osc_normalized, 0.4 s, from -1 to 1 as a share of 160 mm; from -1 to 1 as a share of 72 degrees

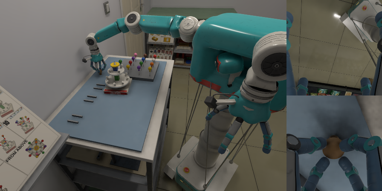R 325 -779 900, 0 1 -100, -69 -72 0, 28, tips 0 -23 119, 19 0 118, 0 18 118, -19 0 118. L 429 129 1125, 0 0 -100, 0 -100 0, 126, tips 0 73 123, 73 0 123, 0 -73 123, -73 0 123. Base. Camera 771 155 1473, -52 -57 -64, -72 70 -4

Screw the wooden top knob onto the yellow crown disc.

[0.001, 0.000, -0.038, 0.000, 0.000, 0.000, 0.11, 0.000, -0.061, 0.023, 0.093, 0.000, 0.038, 0.000, 0.099, 0.037, -0.087, 0.000, 0.035, 0.000, 0.000, 0.000, 0.000, 0.000, 0.000, -1.00, 0.000, 0.000, 0.000, 0.000, 0.000, 0.000, 0.000, 0.000, 0.000, 0.000, 0.000, 0.000, 0.000, 0.000, 0.000]
